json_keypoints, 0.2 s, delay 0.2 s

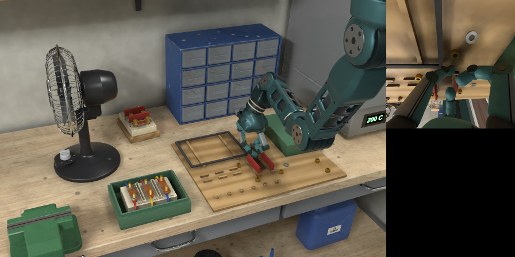R 409 -232 25, -21 4 -98, -85 -51 16, 11, tips 0 2 151, 17 10 112, -17 10 113. Base. Camera -69 836 833, 48 -70 -53, -82 -57 2
{"arm": {"points": [433.3, -236.8, 142.6, 421.7, -224.4, 22.8, 395.6, -239.9, 27.7], "thumb": [0.0, 1.8, 151.3], "index": [16.9, 9.8, 112.2], "middle": [-17.0, 9.8, 112.8]}, "base": [0.0, 0.0, 0.000]}

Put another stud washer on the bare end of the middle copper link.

{"arm": {"points": [431.9, -252.1, 141.7, 420.4, -239.8, 21.9, 394.3, -255.4, 26.8], "thumb": [0.0, -1.8, 153.5], "index": [17.1, 9.7, 112.1], "middle": [-16.8, 10.1, 113.0]}, "base": [-0.1, 0.0, 0.000]}
